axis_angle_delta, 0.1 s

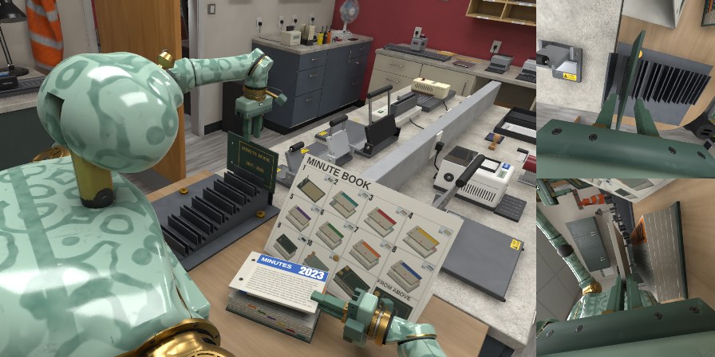R 440 -60 90, -38 92 -8, 4 -7 -100, 6. L 590 417 253, 0 0 -100, -98 -21 0, 32. Base. Camera -22 -406 715, 55 66 -51, 79 -60 8

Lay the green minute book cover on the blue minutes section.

right position: 0.0 0.0 -0.6; rotation: 0.89 0.42 -0.14 0.3; gripper: 0.0
left position: 0.0 -0.1 -0.6
base: 0.0 0.0 0.0
